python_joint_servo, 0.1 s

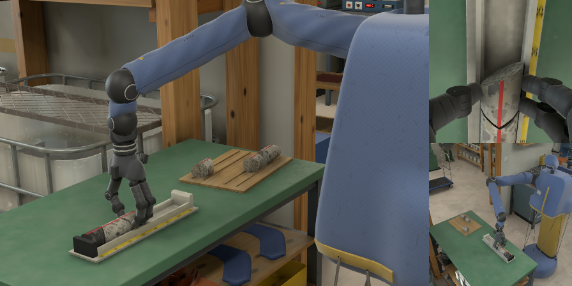R joints 99 7 -113 85 -69 12 -16, 789 103 904, -1 0 -100, -100 -8 1, 42, tips 0 -32 176, 15 32 178, -15 32 178. Torso joints 727. Base. Camera -567 1261 1644, 64 -71 -29, -75 -66 -3
arm.servo_j([1.735, 0.117, -1.979, 1.491, -1.201, 0.201, -0.279])
arm.gripper.move(0.042)
arm.move_thumb(0.000, -0.032, 0.176)
arm.move_index(0.015, 0.032, 0.178)
arm.move_middle(-0.015, 0.032, 0.178)
torso.move(0.727)
base.move(0.000, 0.000, 0.000)

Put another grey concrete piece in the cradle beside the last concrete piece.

arm.servo_j([1.734, 0.115, -1.978, 1.489, -1.200, 0.200, -0.278])
arm.gripper.move(0.027)
arm.move_thumb(0.000, -0.009, 0.168)
arm.move_index(0.015, 0.012, 0.172)
arm.move_middle(-0.015, 0.014, 0.173)
